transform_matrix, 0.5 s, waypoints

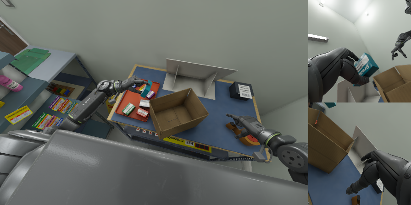R 331 -301 1095, 23 11 -97, 88 41 26, 61, tips 12 -11 103, 13 89 103, 5 37 62, -8 34 55, -18 33 50. L 424 120 1138, 11 -90 -43, -27 39 -88, 33, tips 13 -8 105, 12 -69 105, 5 -38 53, -9 -35 47, -18 -35 43. Base. Head 12 60. Camera 117 13 1557, 49 10 -87, 20 -98 0
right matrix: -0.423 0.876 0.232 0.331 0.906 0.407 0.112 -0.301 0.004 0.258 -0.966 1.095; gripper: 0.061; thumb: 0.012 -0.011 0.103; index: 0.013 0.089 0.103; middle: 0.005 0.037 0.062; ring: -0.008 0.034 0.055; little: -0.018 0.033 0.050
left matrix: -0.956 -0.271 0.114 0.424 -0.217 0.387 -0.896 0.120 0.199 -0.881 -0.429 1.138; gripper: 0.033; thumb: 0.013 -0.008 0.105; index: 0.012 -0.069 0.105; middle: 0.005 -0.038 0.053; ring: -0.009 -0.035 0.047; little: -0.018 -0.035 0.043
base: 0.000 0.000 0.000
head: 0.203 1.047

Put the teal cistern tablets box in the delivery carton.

right thumb: 0.013 -0.012 0.103; index: 0.013 0.089 0.104
left matrix: -0.842 -0.532 0.093 0.413 -0.356 0.416 -0.837 0.015 0.406 -0.737 -0.540 1.180; gripper: 0.018; thumb: 0.013 -0.020 0.104; index: 0.013 -0.057 0.105; ring: -0.009 -0.035 0.048; little: -0.018 -0.034 0.044
head: 0.201 1.047
